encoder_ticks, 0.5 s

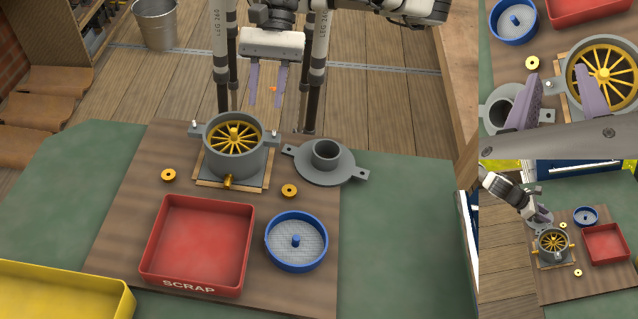R joints -72 93 57 140 99 88 -59, 654 -1 180, 66 -9 -74, -14 -99 0, 35. Torso joints 500. Camera 1198 7 665, -64 -7 -77, -7 100 -3
1226,3108,2698,3636,3175,3046,1374,35,500

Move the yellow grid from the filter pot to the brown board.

1318,3140,2774,3674,3246,3044,1236,30,500
